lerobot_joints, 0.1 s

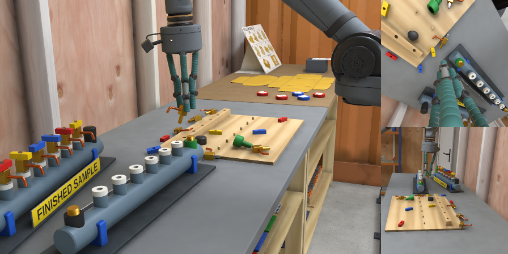R joints 15 -2 40 67 -28 89 55, 633 -143 152, -5 -2 -100, -100 7 5, 21. Torso joints 732. Base. Camera 179 859 397, 39 -88 -27, -92 -40 -2
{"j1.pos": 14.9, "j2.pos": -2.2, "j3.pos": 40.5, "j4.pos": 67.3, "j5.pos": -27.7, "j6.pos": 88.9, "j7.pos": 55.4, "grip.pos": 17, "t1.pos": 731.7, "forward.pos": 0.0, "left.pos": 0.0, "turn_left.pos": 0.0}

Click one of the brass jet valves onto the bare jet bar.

{"j1.pos": 12.5, "j2.pos": -1.4, "j3.pos": 41.6, "j4.pos": 65.1, "j5.pos": -29.9, "j6.pos": 94.0, "j7.pos": 63.8, "grip.pos": 0, "t1.pos": 731.7, "forward.pos": 0.0, "left.pos": 0.0, "turn_left.pos": 0.0}
